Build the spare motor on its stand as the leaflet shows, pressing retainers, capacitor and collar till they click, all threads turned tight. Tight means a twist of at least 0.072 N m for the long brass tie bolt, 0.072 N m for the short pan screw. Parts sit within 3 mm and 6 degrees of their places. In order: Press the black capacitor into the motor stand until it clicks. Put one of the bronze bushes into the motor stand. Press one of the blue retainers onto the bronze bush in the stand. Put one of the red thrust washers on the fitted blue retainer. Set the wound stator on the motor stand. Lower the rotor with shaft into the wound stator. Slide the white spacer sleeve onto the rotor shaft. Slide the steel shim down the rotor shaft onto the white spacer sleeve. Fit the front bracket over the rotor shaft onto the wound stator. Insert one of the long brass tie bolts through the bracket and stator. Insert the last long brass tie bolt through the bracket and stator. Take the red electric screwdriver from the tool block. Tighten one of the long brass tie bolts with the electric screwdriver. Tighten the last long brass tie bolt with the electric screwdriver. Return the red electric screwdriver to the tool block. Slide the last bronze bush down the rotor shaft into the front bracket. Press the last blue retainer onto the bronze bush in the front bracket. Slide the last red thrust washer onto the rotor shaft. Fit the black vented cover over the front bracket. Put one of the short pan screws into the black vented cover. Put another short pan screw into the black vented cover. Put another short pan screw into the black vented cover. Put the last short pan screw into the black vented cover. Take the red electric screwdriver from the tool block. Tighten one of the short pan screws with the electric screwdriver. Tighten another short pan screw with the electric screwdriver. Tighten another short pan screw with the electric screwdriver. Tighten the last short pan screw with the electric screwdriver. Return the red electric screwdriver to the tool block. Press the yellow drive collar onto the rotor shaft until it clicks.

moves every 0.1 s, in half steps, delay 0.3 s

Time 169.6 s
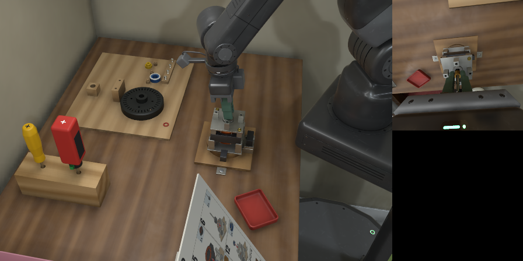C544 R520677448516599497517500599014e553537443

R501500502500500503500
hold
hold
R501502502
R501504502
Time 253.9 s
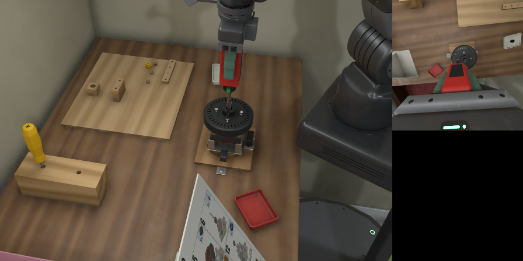C544 R518639440500600500518500598042e592525450

R503516500
R503514500
hold
hold
hold
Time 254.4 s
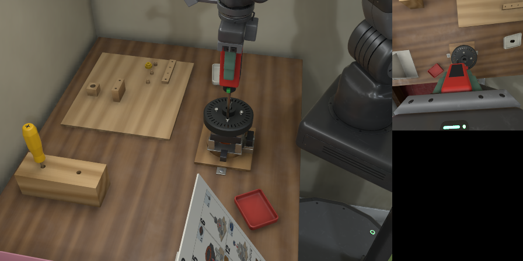C544 R518639440499600500518500598042e592525450

R501516502
hold
hold
hold
hold
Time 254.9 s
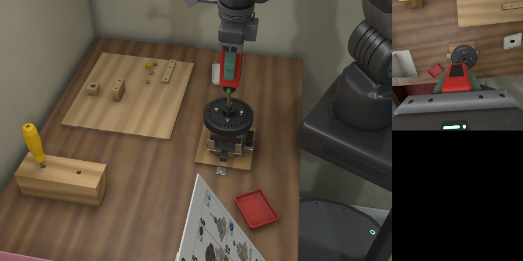C544 R518639441500600500518500598042e592525450

hold
R502516499
hold
hold
hold
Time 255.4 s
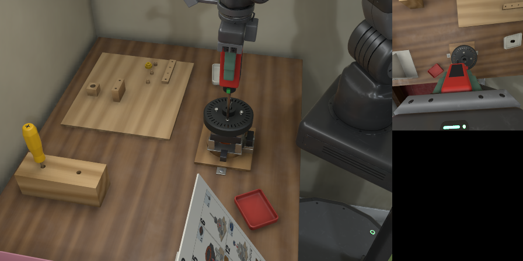C544 R518639440500600500518500598042e591525450

R501514502
hold
hold
hold
hold
